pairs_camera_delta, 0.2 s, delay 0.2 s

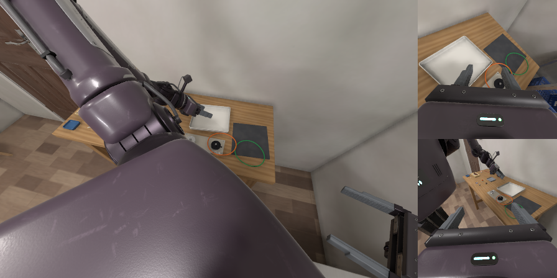R 278 157 288, -73 -35 59, 66 -61 44, 110. L -15 -126 635, 72 17 67, 47 59 -65, 66. Camera 1427, 0 -55 -84

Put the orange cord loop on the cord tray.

R: position x=+0 y=+0 z=+0 rotation rx=+0.1 ry=+0.0 rz=+0.0 | L: position x=+11 y=+29 z=+16 rotation rx=-5.7 ry=-15.6 rz=-3.3 grip=-20
